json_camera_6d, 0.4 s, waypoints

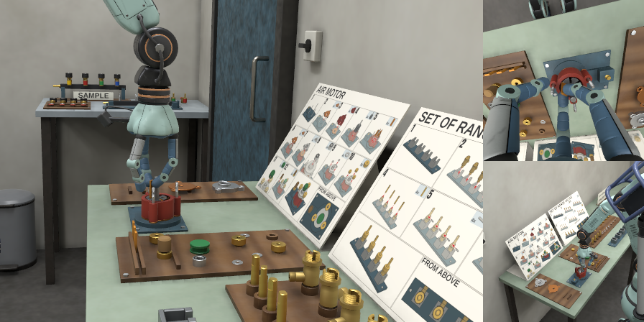R -172 37 1096, -6 98 21, 44 -17 88, 17, tips 0 -34 147, 8 3 147, -7 3 146. Base. Camera 364, 4 -98 -22
{"arm": {"position": [-0.172, 0.037, 1.096], "rotation": [-0.898, -0.145, 0.416, 0.436, -0.166, 0.884], "gripper": 0.017, "thumb": [0.000, -0.034, 0.147], "index": [0.008, 0.003, 0.147], "middle": [-0.007, 0.003, 0.146]}, "base": [0.000, 0.000, 0.000]}

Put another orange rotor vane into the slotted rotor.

{"arm": {"position": [-0.171, 0.042, 1.097], "rotation": [-0.897, -0.146, 0.417, 0.437, -0.165, 0.884], "gripper": 0.016, "thumb": [0.000, -0.034, 0.147], "index": [-0.007, 0.001, 0.140], "middle": [0.006, 0.002, 0.140]}, "base": [0.000, 0.000, 0.000]}
